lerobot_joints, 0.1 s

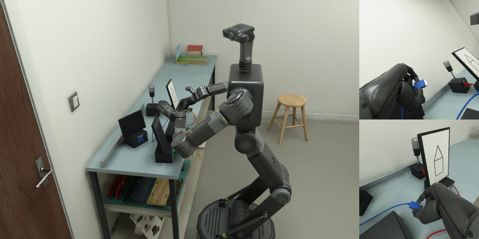R joints -8 58 -16 127 10 -62 118, 416 -315 113, 48 43 -77, 59 -80 -9, 6, tips 17 33 124, 16 62 124, 7 45 63, -10 43 56, -22 41 51. L joints 53 19 -84 99 -39 -37 103, 488 -148 214, 53 -62 -58, -52 30 -80, 5, tips 17 -32 106, 18 -61 108, 7 -45 63, -10 -43 56, -22 -41 51. Torso joints 366. Base. Camera 17 1538 1078, 18 -86 -47, -98 -18 -5
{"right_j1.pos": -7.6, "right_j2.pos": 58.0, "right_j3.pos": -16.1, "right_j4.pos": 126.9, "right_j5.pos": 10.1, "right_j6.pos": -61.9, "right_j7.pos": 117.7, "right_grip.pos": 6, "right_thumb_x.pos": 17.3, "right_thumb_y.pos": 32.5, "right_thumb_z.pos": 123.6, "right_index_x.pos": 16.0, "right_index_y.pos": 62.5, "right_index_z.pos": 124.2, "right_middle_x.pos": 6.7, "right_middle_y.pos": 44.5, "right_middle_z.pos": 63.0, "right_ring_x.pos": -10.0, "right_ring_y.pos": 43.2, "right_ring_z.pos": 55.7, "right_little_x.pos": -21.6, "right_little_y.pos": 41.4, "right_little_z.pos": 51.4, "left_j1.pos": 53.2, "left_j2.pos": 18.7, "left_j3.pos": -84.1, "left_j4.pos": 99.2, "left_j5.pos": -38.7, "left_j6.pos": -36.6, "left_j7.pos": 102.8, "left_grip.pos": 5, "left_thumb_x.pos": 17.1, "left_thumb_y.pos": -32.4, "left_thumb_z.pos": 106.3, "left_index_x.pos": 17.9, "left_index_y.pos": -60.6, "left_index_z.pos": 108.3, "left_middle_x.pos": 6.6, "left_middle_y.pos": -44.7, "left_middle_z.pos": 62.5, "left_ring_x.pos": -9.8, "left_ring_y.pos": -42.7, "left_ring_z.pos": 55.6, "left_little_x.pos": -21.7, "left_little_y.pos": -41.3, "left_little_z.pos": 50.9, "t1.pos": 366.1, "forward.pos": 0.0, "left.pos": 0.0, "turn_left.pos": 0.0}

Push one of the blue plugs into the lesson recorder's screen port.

{"right_j1.pos": 2.7, "right_j2.pos": 62.1, "right_j3.pos": -17.5, "right_j4.pos": 126.8, "right_j5.pos": 26.9, "right_j6.pos": -62.4, "right_j7.pos": 110.5, "right_grip.pos": 0, "right_thumb_x.pos": 18.3, "right_thumb_y.pos": 53.5, "right_thumb_z.pos": 115.6, "right_index_x.pos": 19.0, "right_index_y.pos": 42.5, "right_index_z.pos": 116.2, "right_middle_x.pos": 6.6, "right_middle_y.pos": 44.6, "right_middle_z.pos": 63.1, "right_ring_x.pos": -10.1, "right_ring_y.pos": 43.6, "right_ring_z.pos": 55.3, "right_little_x.pos": -21.2, "right_little_y.pos": 41.4, "right_little_z.pos": 51.4, "left_j1.pos": 54.6, "left_j2.pos": 18.2, "left_j3.pos": -82.6, "left_j4.pos": 101.6, "left_j5.pos": -31.1, "left_j6.pos": -45.8, "left_j7.pos": 100.9, "left_grip.pos": 0, "left_thumb_x.pos": 20.1, "left_thumb_y.pos": -55.1, "left_thumb_z.pos": 91.3, "left_index_x.pos": 23.7, "left_index_y.pos": -36.5, "left_index_z.pos": 92.1, "left_middle_x.pos": 6.6, "left_middle_y.pos": -44.7, "left_middle_z.pos": 62.6, "left_ring_x.pos": -10.0, "left_ring_y.pos": -42.6, "left_ring_z.pos": 55.6, "left_little_x.pos": -21.1, "left_little_y.pos": -40.6, "left_little_z.pos": 51.6, "t1.pos": 365.4, "forward.pos": -0.1, "left.pos": 0.0, "turn_left.pos": 0.0}
